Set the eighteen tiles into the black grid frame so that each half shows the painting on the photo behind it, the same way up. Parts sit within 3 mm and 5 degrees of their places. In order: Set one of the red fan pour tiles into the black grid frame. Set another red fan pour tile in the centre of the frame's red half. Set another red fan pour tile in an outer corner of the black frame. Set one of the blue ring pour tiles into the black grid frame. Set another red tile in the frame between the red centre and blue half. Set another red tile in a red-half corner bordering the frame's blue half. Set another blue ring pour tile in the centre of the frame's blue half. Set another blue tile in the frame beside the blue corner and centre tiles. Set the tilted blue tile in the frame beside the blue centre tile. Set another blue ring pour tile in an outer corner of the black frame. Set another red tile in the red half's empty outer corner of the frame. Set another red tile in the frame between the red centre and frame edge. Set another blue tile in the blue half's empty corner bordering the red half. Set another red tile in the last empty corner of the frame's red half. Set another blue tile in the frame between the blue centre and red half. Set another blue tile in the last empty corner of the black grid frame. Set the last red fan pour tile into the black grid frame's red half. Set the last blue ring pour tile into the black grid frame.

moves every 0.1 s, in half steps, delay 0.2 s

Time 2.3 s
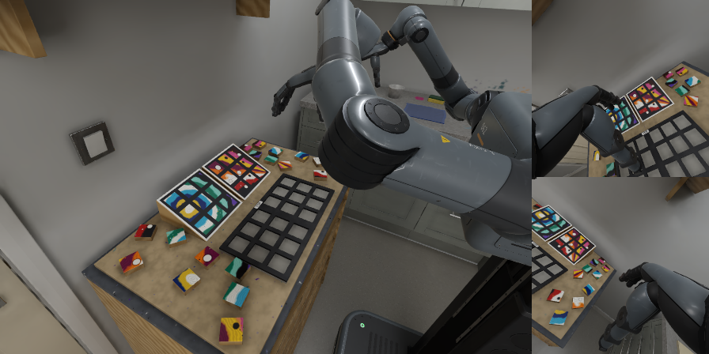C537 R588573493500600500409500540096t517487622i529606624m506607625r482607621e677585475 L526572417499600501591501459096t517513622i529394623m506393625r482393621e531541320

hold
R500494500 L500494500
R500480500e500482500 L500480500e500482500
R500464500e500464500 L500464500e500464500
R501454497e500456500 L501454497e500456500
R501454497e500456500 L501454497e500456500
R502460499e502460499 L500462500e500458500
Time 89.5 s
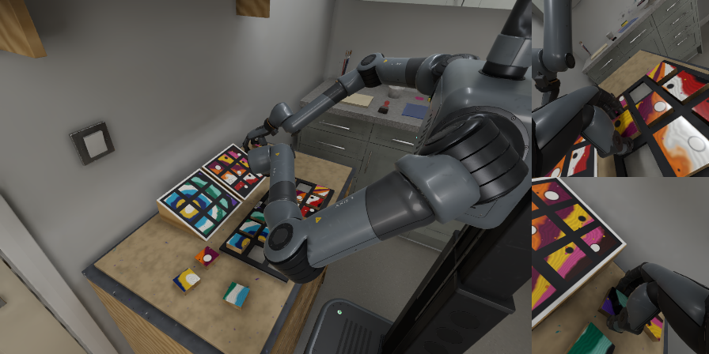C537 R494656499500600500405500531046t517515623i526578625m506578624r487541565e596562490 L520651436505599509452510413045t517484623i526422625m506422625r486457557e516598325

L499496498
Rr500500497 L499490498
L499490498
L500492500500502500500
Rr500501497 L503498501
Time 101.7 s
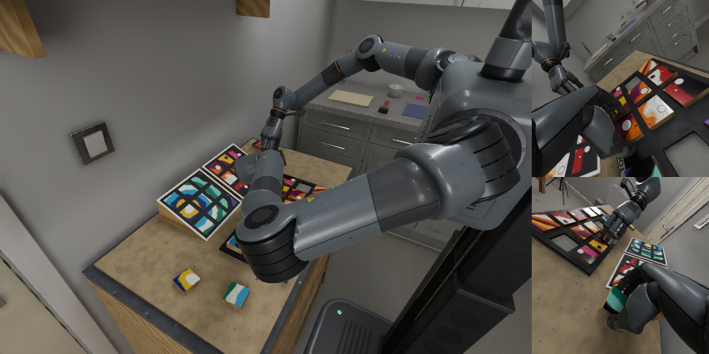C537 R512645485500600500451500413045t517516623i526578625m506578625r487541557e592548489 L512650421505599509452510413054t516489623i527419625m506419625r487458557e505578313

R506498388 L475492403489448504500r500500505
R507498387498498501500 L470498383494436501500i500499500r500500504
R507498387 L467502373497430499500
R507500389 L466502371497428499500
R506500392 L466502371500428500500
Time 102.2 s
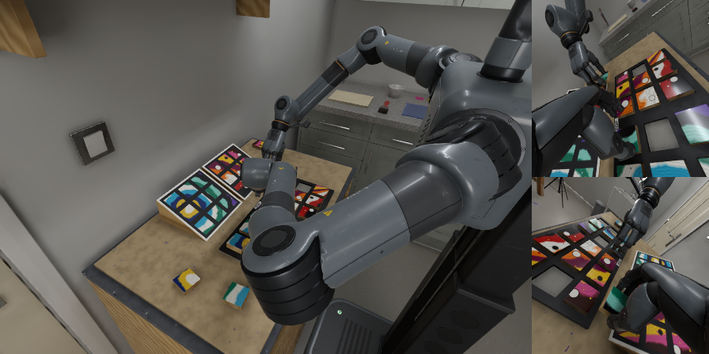C537 R514644454500600500452500412045t517516623i526578625m506578625r486543556e591542489 L506644402500600500489500401062t516493623i527414625m506414625r487460565e511570293

R506500392498500501500 L466502371500430500500
R508500391495500503500 L468502370500430500500
R506500392493500504500 L465502370498428501500
R507504394491500505500 L465504370498428501500e546420468
R507508398491498505500 L466504376500432500500
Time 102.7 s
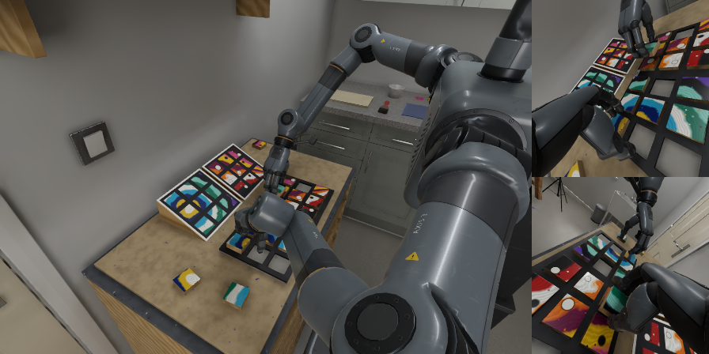C537 R515644424499600498452498412045t517516623i526578625m506578625r486543556e582541483 L497644368500600501553500415062t516493623i527414625m506414625r487460566e531559267

R505510414491498505500 L470504397500442500500
R504512435493500504500 L478502423500456500500
R504510463 L487502454500474500500
R503506485 L495502480498488501500
R501502497498500501500
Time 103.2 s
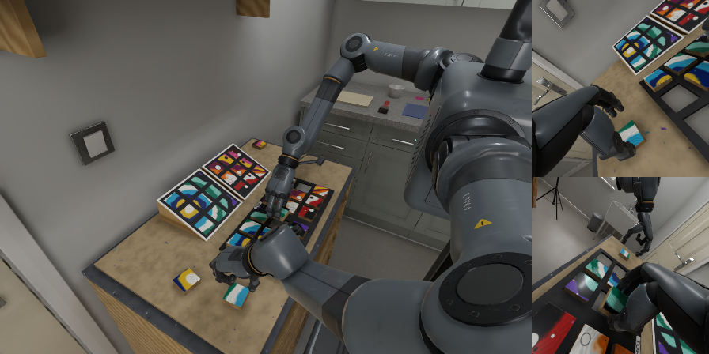C537 R516646400496600492453491412045t517516623i526578625m506578625r486543556e574547478 L489644340500600501589500454062t516493623i527414625m506414625r487460566e538539264

L500500500499498498500
hold
hold
hold
R501504502500498500500 L502508503
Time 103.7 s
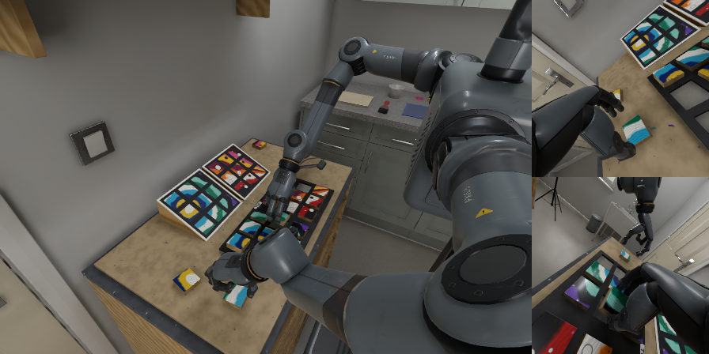C537 R517647397495599491453489413045t517516623i526578625m506578625r486543556e574549477 L488645336500600500592500462062t516493623i527414625m506414625r487460566e538538264

R499510503500496500500 L503518505
R499516503500496500500 L503526505
R499518503 L503530505t500496500i500502500m500503500
R500516500500498500500 L501530502t500491500i499508500m500509500
R500514500 L500528500t500498500i500501500m500501500
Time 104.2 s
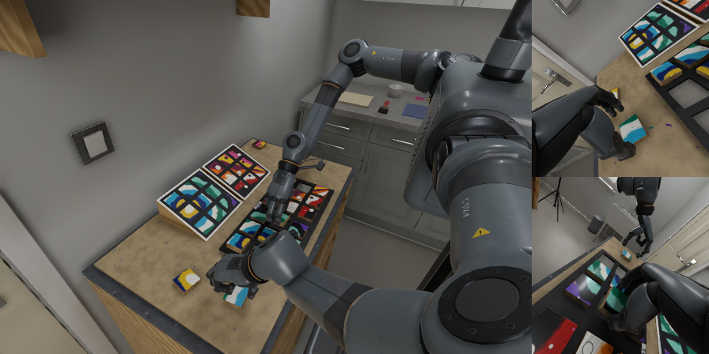C537 R517648397495599491454489412045t517516623i526578625m506578625r486543556e574551477 L488647337500600500592500462062t516493623i527414625m506414625r487460566e539544263

R500512500 L502520499t501494500i500503500m500503499r500500499
R501508502 L503512501t500497500i500503500m500504500r500500501
R501504502 L501506502m500505500
L500502500t500496500i500505500m500505500r500500501
Lt500498500i500501500m500501500
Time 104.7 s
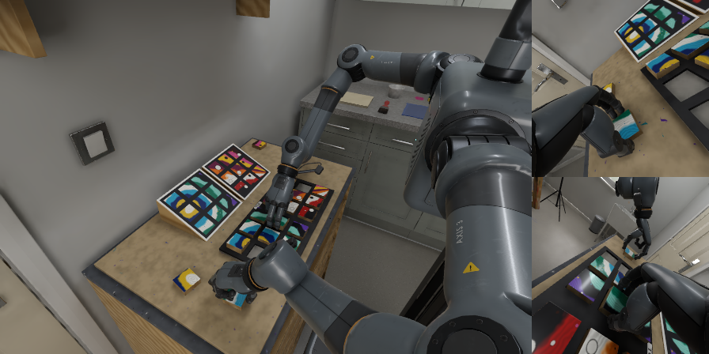C537 R517652397495599490455489411045t517516623i526578625m506578625r486543556e574554477 L489654337500600500592500462052t517487623i527418625m506418624r487460566e540553261

Lt501493499i500502499m500503499r500500498
Lt501488498i500505499m500505498r500500497
Lt501487498m500506498
Rt500510499i500495500m500494499 Lt501487499i499507500m500507499r500500497
R501500502t500503500i500498500m500498500 L500496500r500500497
Rt500499500i500501500m500501500 L500488500r500500497
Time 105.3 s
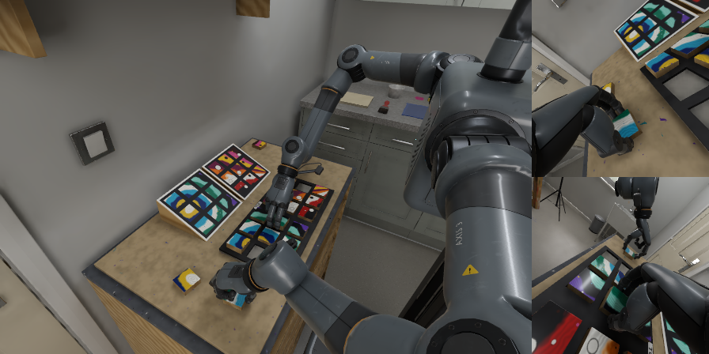C537 R517653397495599491455489411045t517516623i526578625m506578625r486543556e574554477 L489655337500600500592500462046t517484623i526421624m506422624r487460564e540554261

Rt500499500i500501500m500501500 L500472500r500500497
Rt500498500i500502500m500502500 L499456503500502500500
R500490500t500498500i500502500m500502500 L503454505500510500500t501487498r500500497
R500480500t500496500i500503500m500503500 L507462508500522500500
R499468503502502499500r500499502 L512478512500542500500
